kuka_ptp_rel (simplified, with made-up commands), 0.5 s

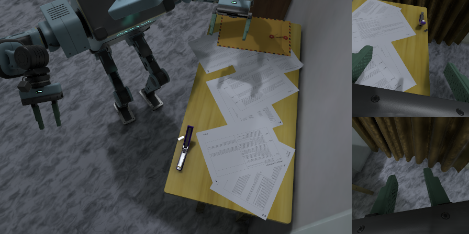R joints 41 98 30 130 -105 87 56, 489 -444 207, 68 -26 -69, -30 -95 7, 40. L joints 97 62 -14 127 -86 77 7, 502 239 241, 60 -63 -50, -75 -65 -7, 110. Torso joints 195. Camera 1049 -322 986, -41 25 -87, 53 85 0

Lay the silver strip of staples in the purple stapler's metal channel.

R: PTP_REL {A1 13.84, A2 -10.65, A3 -15.90, A4 3.59, A5 -0.71, A6 0.80, A7 -6.21}
L: PTP_REL {A1 0.42, A2 0.21, A3 -0.36, A4 -0.09, A5 0.18, A6 -0.17, A7 0.02}
SET_torso({t1 -0.9})
